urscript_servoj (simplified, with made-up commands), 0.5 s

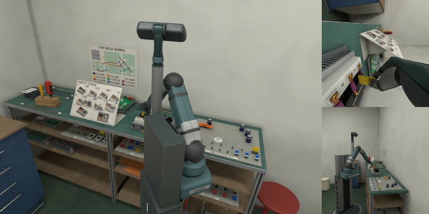R joints -95 32 107 -22 -56, 24 661 132, 45 58 -67, -72 68 11, 0, tips 15 41 125, 16 55 126, 6 45 65. Torso joints 608. Base. Camera -385 -653 867, 35 82 -45, 93 -37 4
servoj([-1.6553, 0.5640, 1.8760, -0.3771, -0.9771])
rq_move(255)
set_thumb([0.015, 0.041, 0.125])
set_index([0.016, 0.055, 0.126])
set_middle([0.006, 0.045, 0.065])
set_torso([0.608])
set_base([0.000, 0.000, 0.0000])

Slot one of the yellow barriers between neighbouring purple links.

servoj([-1.6562, 0.5755, 1.8736, -0.3843, -0.9763])
set_thumb([0.016, 0.048, 0.122])
set_index([0.017, 0.048, 0.124])
set_middle([0.006, 0.045, 0.064])
set_base([0.000, 0.000, 0.0002])
